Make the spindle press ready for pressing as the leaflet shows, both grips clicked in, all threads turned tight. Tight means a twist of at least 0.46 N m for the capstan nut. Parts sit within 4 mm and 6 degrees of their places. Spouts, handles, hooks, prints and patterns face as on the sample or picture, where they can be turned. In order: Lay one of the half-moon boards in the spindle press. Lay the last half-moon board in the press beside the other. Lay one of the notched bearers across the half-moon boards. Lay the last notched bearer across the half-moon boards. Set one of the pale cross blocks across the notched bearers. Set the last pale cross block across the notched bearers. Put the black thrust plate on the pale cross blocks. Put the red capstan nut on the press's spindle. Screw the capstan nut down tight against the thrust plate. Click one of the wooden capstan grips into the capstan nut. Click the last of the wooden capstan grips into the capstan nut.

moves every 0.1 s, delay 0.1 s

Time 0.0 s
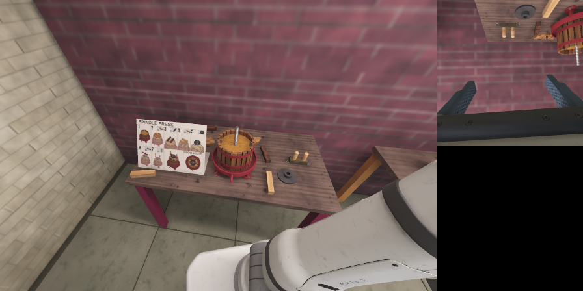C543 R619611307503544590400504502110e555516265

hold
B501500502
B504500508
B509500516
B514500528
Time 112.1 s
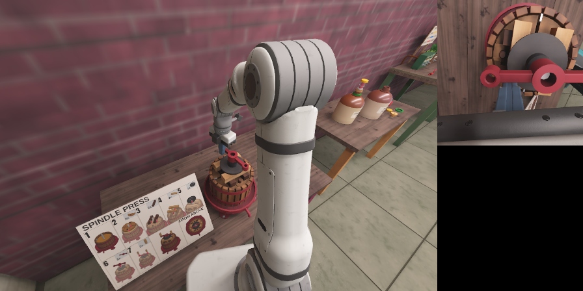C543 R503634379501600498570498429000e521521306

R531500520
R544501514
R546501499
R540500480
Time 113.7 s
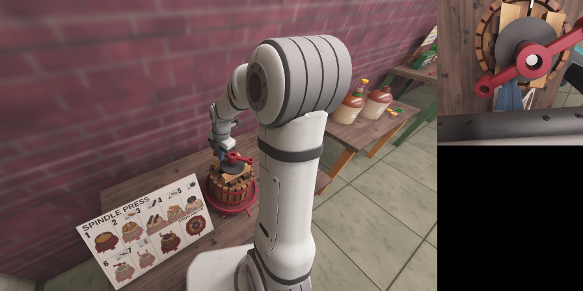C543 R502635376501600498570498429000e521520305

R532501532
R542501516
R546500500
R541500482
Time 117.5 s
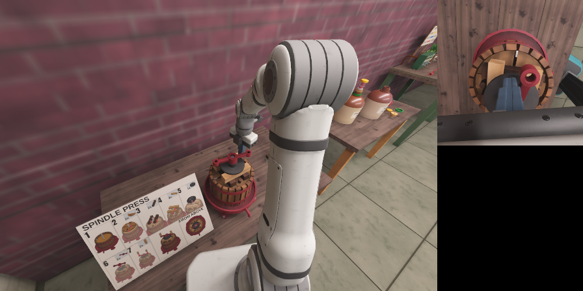C543 R524636380500600498570499429000e528521307

R506500490
R506500490
R505500492
hold
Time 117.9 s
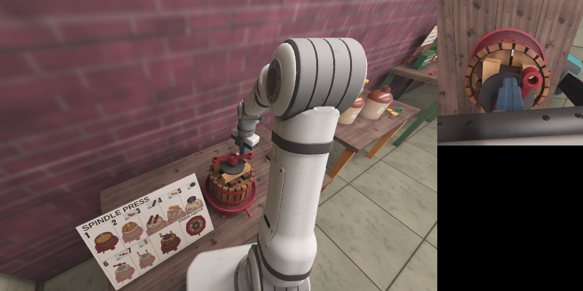C543 R526636378500600499570499429000e529520304

hold
R502499499
R500497502
R500492503
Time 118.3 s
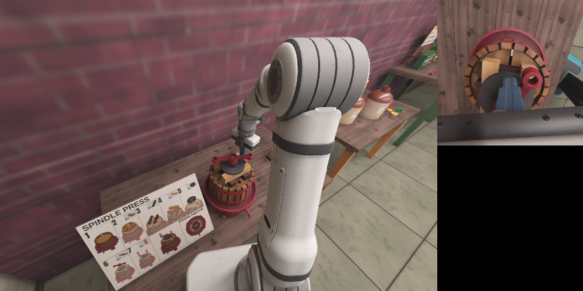C543 R525636379500600499570499429000e529520305

R500486502
R505482505501499500500
R511482509502498500500
R522498519504497499500
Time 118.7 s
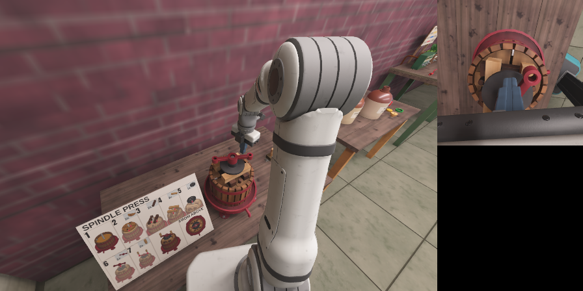C543 R527630381500600500571500430000e530519303

R531517528505496497500
R536528533505495497500
R536528533505495497500
R536527532506495496500
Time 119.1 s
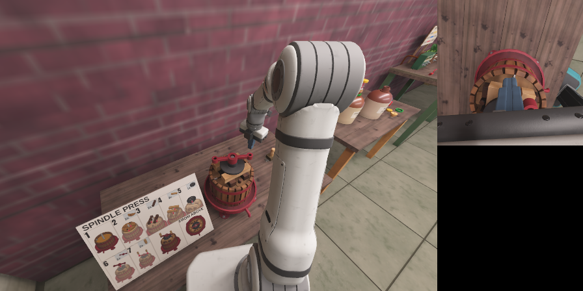C543 R539637392503600506575502434000e534524314

R536527532506495496500
R537528532506495496500
R537528532506496495540
R536527532506496495540
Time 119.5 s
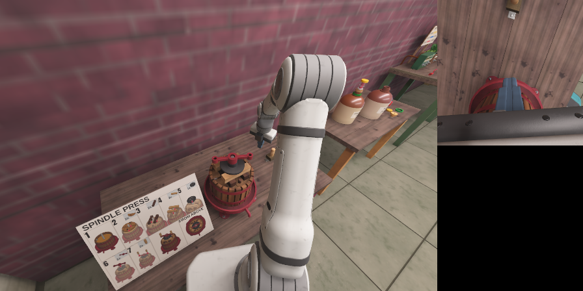C543 R555649406507599514580503440000e540533327

R536527533506495496540
R537527533506495496539
R536527532506495496500
R535527532506495496500
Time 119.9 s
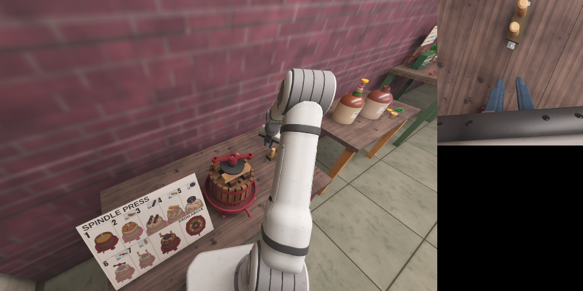C543 R570661419511597523584503446026e548544339

R536527532506495496500
R536527533505495495500
R536526532505496495500
R532524529505496495500
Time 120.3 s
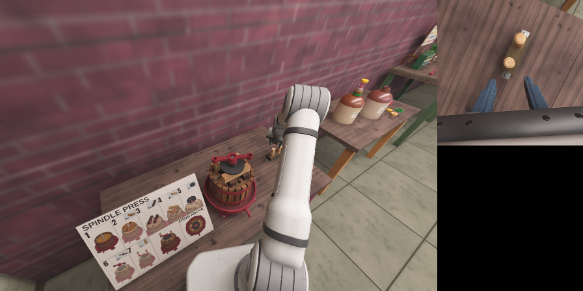C543 R585672433515594530588501452043e556558348

R529521526505497496500
R520515519504497497500
R513509512
R506504505
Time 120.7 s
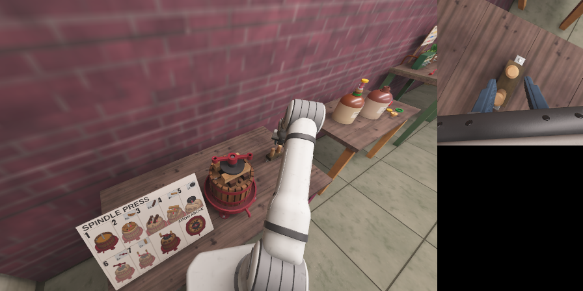C543 R595681442518591536590500457043e560569353

R502501501501500499500
hold
R499499500
hold
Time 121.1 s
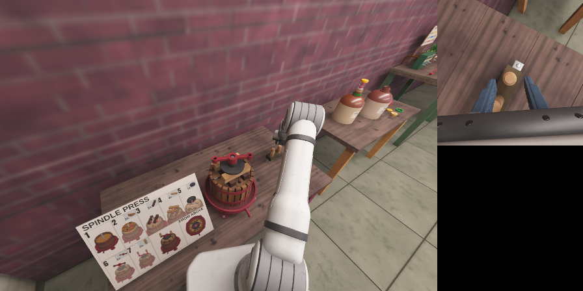C543 R597681443519591537590499457043e561569353

hold
R500504501
R501509502
R502516504
R503521506
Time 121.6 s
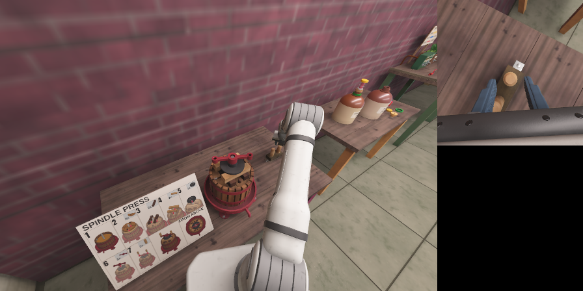C543 R597684444519591537590499457043e561572355

R503523506
R502521505
R502516503
R501510502
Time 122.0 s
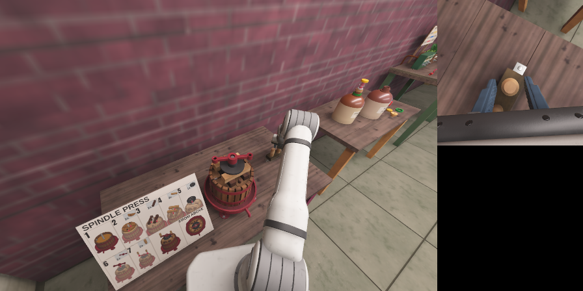C543 R598693446519591537590499457043e562580358

R501505501
hold
hold
R500499500500500500460
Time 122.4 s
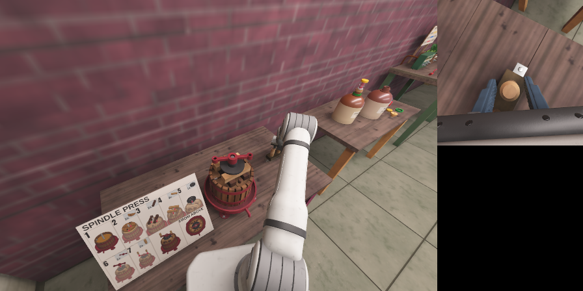C543 R598695447519591537590499457043e562581358

R500499500500500500460
R500499500500500500460
R500500500500500500460
hold
hold
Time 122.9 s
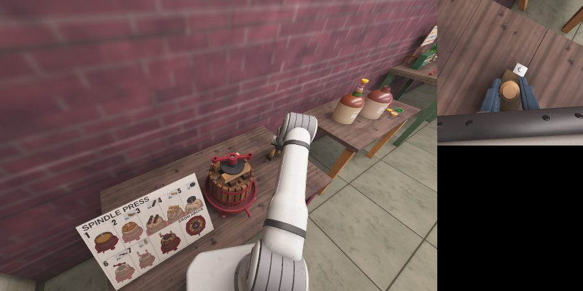C543 R598695447519591537590499457024e563581358

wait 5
R500501500
hold
hold
R500497498499500500500
R500492497
R499479499
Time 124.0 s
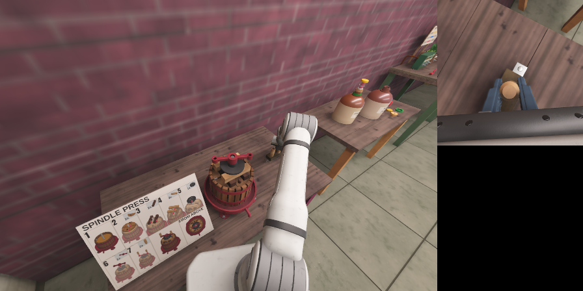C543 R598694446519591537590499457023e562580357

R494469500500499500500
R480465498500497500500
R465469495500494500500
R457472492500492500500
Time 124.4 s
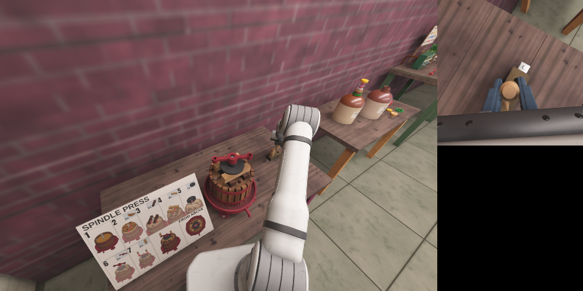C543 R590681446517591538592499461023e558569354

R454472489500492500500
R454473485500492500500
R454474483500492500500
R455475482500492500500
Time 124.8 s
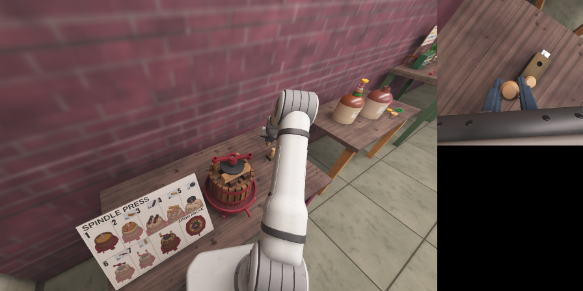C543 R568668439512591540596499474023e548554348

R456475480499492500500
R457474478499492500500
R458473477500492500500
R458474476500492500500
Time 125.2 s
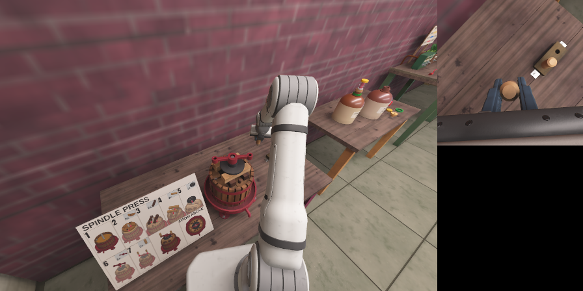C543 R550657429508591541599498485023e539542338

R459474475499491500500
R460474473499491500500
R461474472500492500500
R462474470500492501500
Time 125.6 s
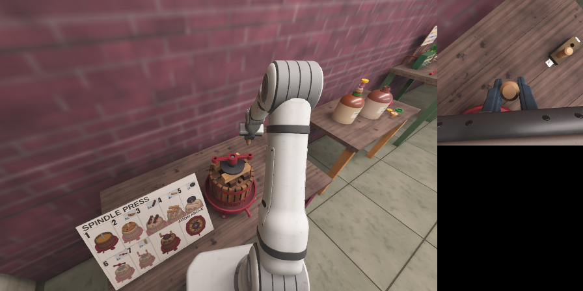C543 R533646418503591542600498498023e531531326

R463474470500492501500
R464474469500492500500
R464474467499491500500
R465475466499491500500
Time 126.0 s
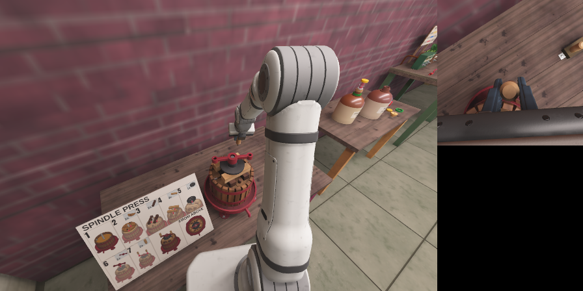C543 R520636406498591542600498508023e527522310

R466475465500492501500
R467475464500492501500
R468475463499491501500
R470476461499491501500
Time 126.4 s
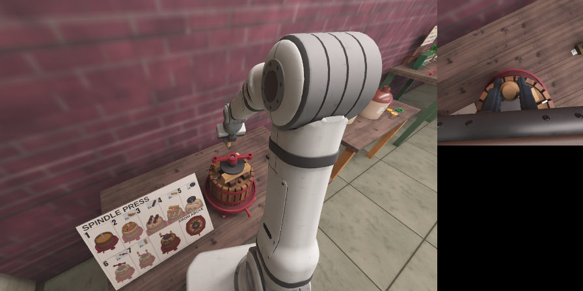C543 R506626391493591541598499521023e525516293

R472478460499491501500
R476481461500492500500
R481485466500493500500
R488495477499495501500
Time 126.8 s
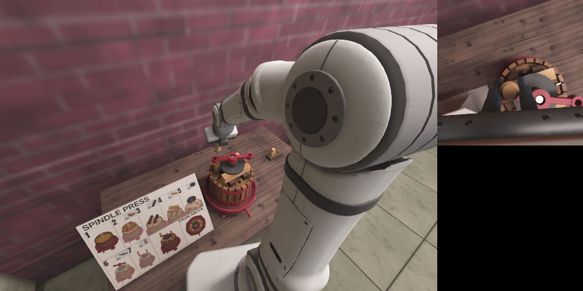C543 R496618374488591540595499532023e528513277

R494505489
hold
R499503500500500500500
hold
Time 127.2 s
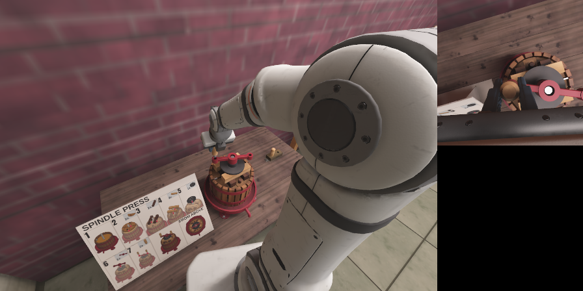C543 R494619371486591539594500534023e528513276

hold
hold
R500503500
R501507500
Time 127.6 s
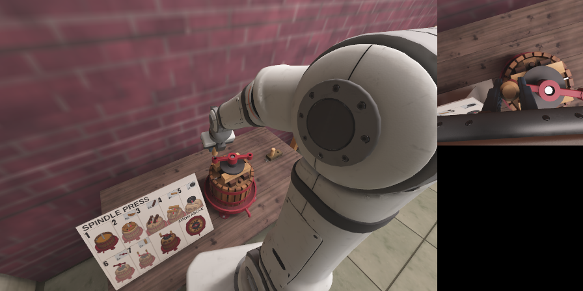C543 R494620371486591539594500534023e528513276

R500509501
R500509501
R500508500
R500508499
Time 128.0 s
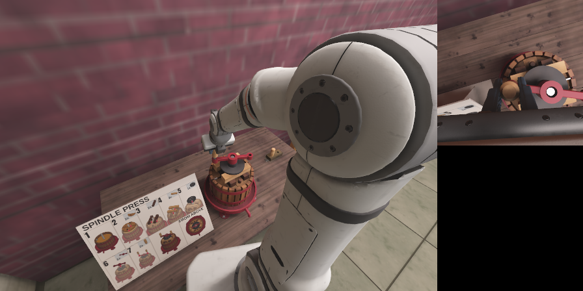C543 R494623372486591539594500534023e527514279

R500505500
hold
hold
hold
hold
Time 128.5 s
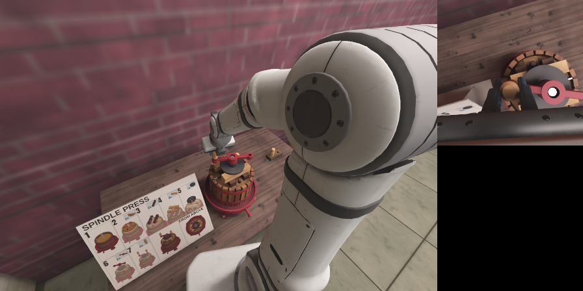C543 R494625371486591539594500534023e527514279

R500503500
R500507500
R500509501
R500509502
R499512502
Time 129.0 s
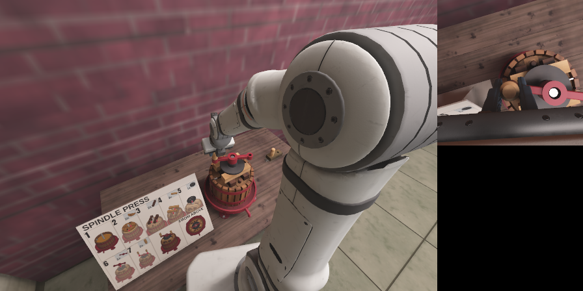C543 R494626372486591539594500534023e526514281

R499514503
R499514503
hold
hold
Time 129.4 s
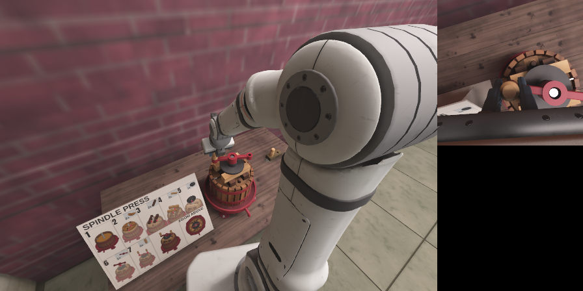C542 R494626373486591539594500534023e526514282

R500506501
R500499500
R500498500
hold
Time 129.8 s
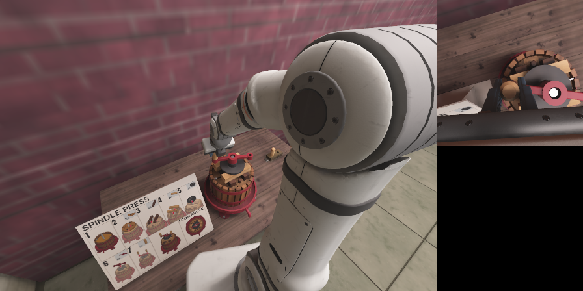C543 R494626372486591539594500534023e526514280

hold
R500499500
R500500500500500500513
hold
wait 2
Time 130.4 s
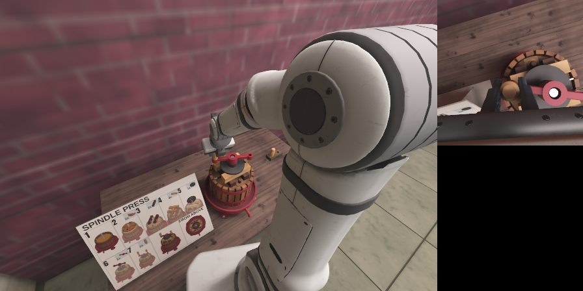C543 R494626372486591539594500534036e526514280

hold
hold
R500494500
R500486501
R500475503
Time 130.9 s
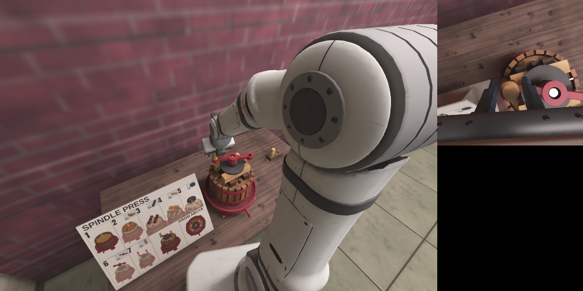C543 R494625372486591539594500534036e527514279

R500470508500501500500
R498475525500504500500
R496485543499506500500
R497492554499507500500
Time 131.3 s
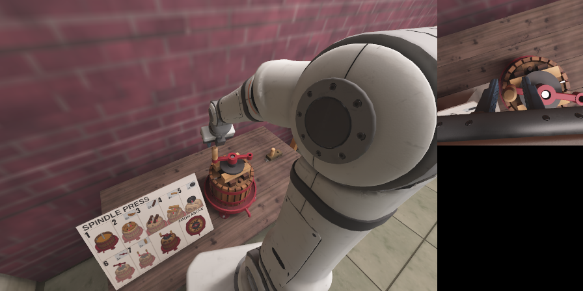C543 R493614379487591540595500530036e526514282

R501493555500507500500
R510493552501508500500
R519494549501508500500
R530497545500508500500
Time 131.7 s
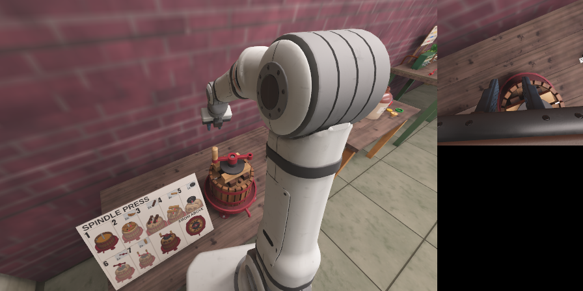C543 R496611402492591540598500520036e523518299

R538498539500508500507
R542499535501508500500
R544499533501507500500
R545502531500507500500
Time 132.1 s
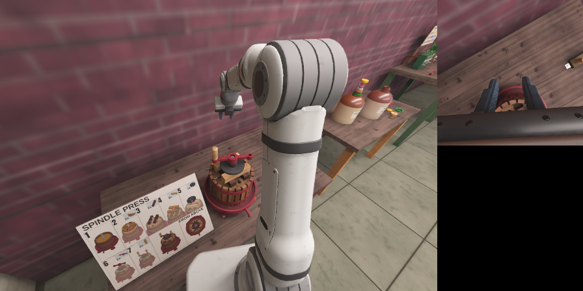C543 R511611419496591541600500508043e526522310

R546506530500508499500
R546511527501508499500
R545517524501508500500
R544524519500508500500
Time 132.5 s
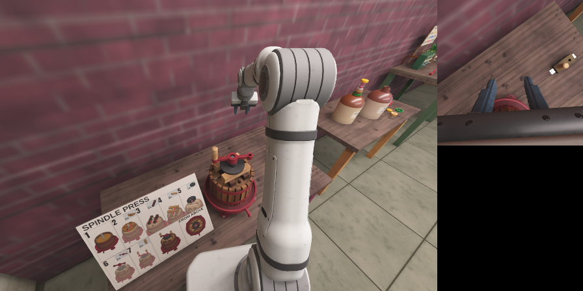C543 R533615432501591541600500496043e531528321

R543530516500508500500
R539535511500509500500
R536540506500509500500
R533543502500508499500
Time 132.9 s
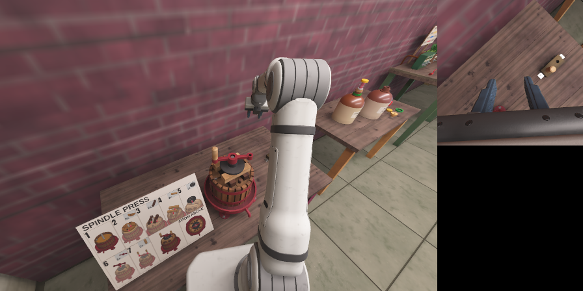C543 R550630437506592540599501483043e537535330

R531545500500507499500
R531545499500507500500
R530545499500507500500
R530545499500507500500
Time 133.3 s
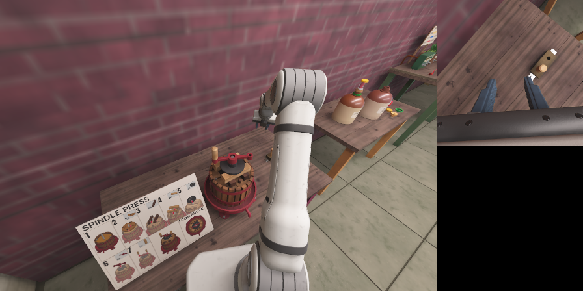C543 R562647437510592539597500474043e543543339

R530545499501507499500
R530545499501508499500
R530545498500508500500
R528541499500507500500
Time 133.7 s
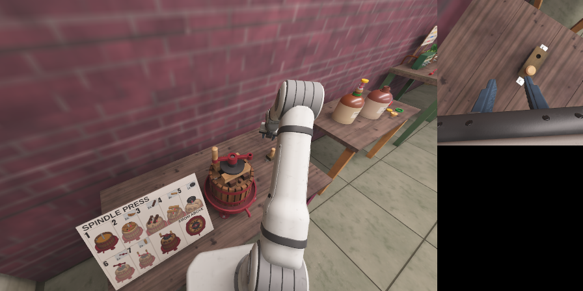C543 R576669437515591537593500462043e550553347

R525536499501505499500
R517526499501504499500
R510515499
R505506500500501500500
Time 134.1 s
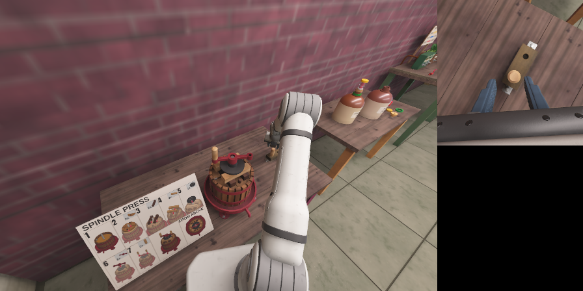C543 R584681436518591537590500457043e554561351

hold
hold
hold
hold
hold
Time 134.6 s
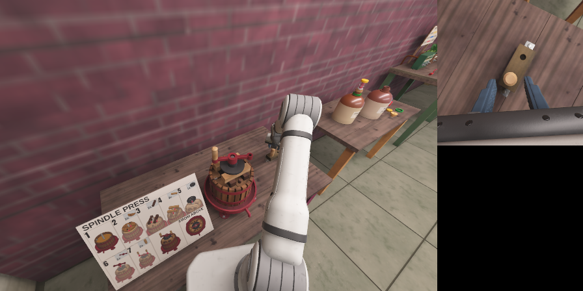C543 R584681436518591537590499457043e554562351

hold
R500499500
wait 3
R500503500
R501508501
R502517504
R503522506
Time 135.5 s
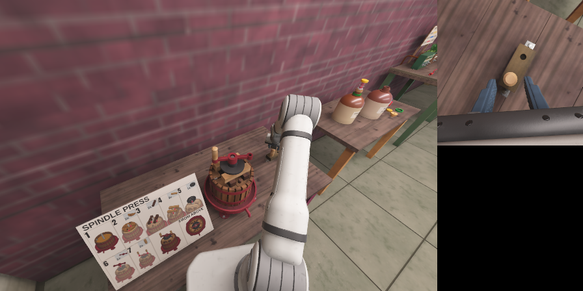C543 R585685437518591537590500457043e555564353

R503524506
R503521505
R502515503
R501510502
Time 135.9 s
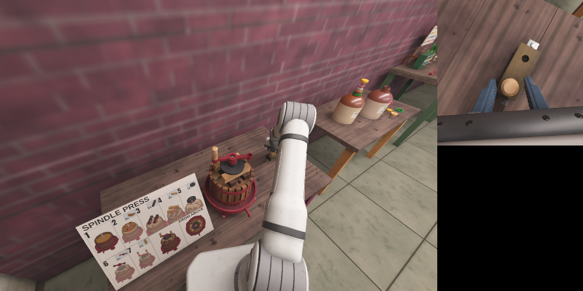C543 R586694439518591537590499457043e556572356

R500505501
hold
hold
R500499500500500500460
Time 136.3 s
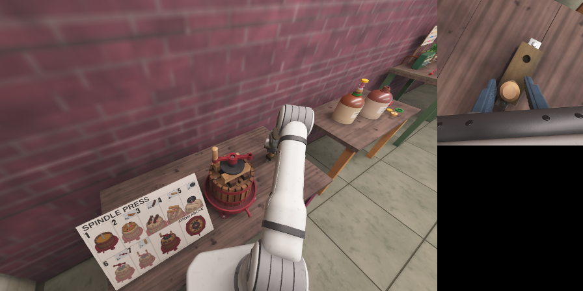C543 R586695439518591537590499457043e556573357

R500500500500500500460
R500500500500500500460
R500500500500500500460
hold
hold
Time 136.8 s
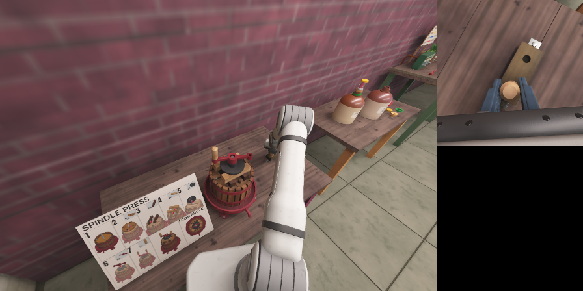C543 R586695440518591537590499457023e556573357

hold
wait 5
R500493500
R500486499
R499474498
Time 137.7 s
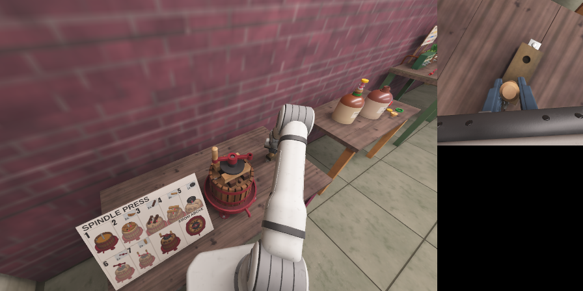C543 R586692439518591537590499457023e556571356

R498465497
R494456493500498500500
R490452488499496500500
R487450485499495500500
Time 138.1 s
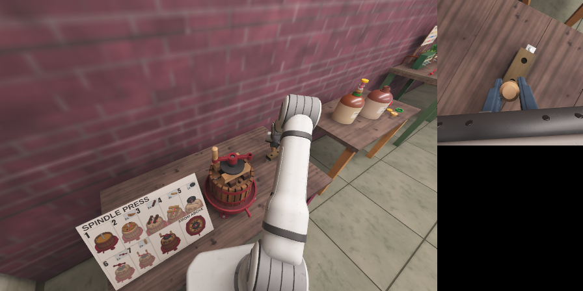C543 R583672436517591537592499460023e554558349

R486450485500494500500
R487450485500494500500
R488450485500495500500
R487450485500495501500
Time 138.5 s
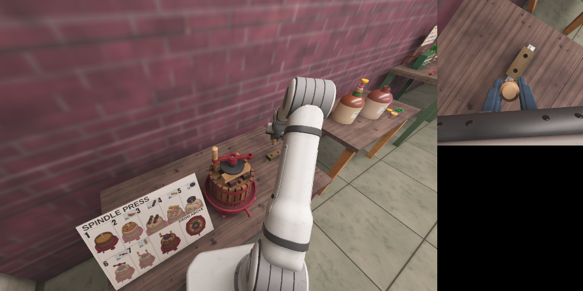C543 R578654430514591539594499467023e549542337

R487450485499495501500
R487450485499495500500
R487451485500495500500
R485453483500494500500
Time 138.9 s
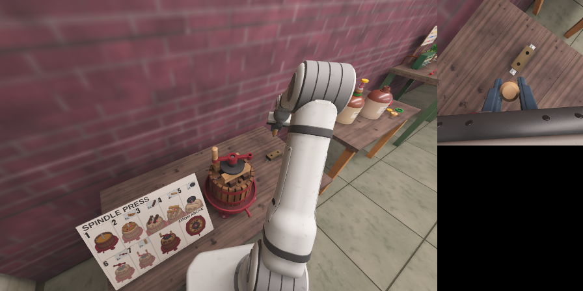C543 R572630423510591540597500475023e545531323

R482456479500494500500
R476465472500494500500
R471475466500494501500
R467487462500494501500
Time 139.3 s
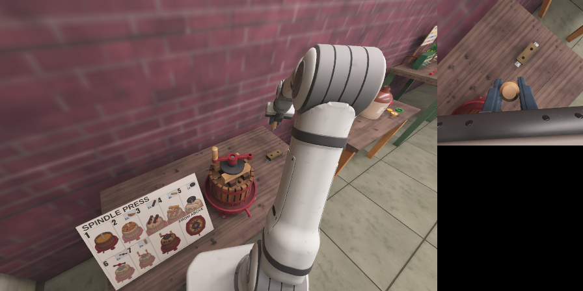C543 R563617413507591541599500483023e540521308

R466495460500495500500
R465499459499495500500
R465500459499494500500
R466500459499495500500
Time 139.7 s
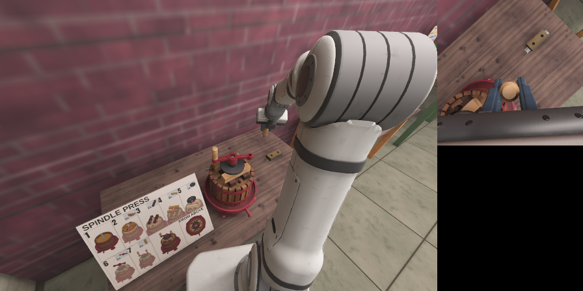C543 R548616395504591541600500491023e534516291

R466500460500495500500
R468501462500495500500
R473502467499496500500
R483506480499497501500
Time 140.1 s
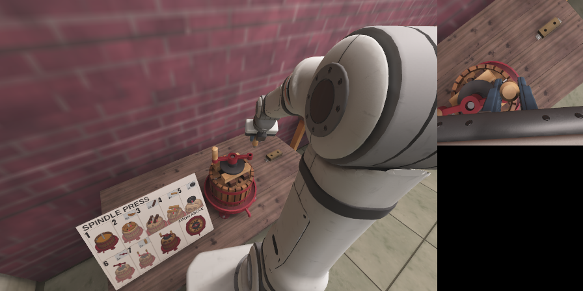C543 R535616379502591541600499497023e531513276

R492509491
R498507498
hold
hold
